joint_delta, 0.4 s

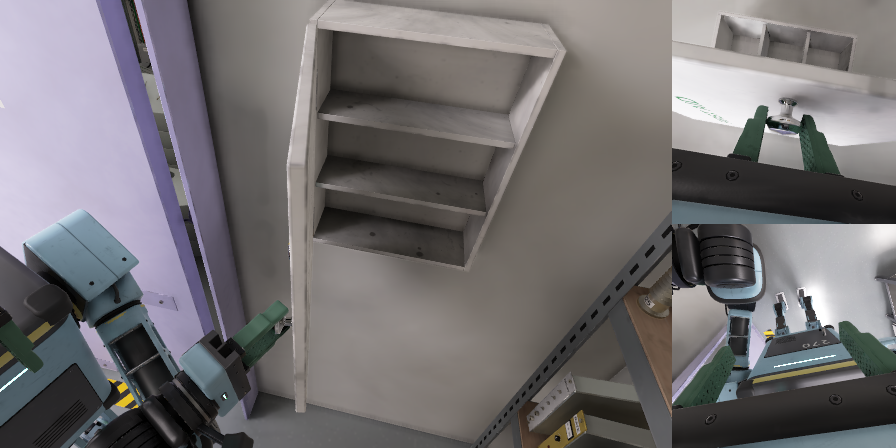R joints 162 1 -95 59 -33 115 -111, 299 13 1476, 0 0 -100, 0 -100 0, 110. L joints 68 -14 -21 106 80 97 101, 433 273 1384, 20 98 9, -5 10 -99, 34. Torso joints 499. Camera 618 48 1823, -33 66 -68, 87 49 6

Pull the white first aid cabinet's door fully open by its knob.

R501498500496499502499500 L457484412624407510403466
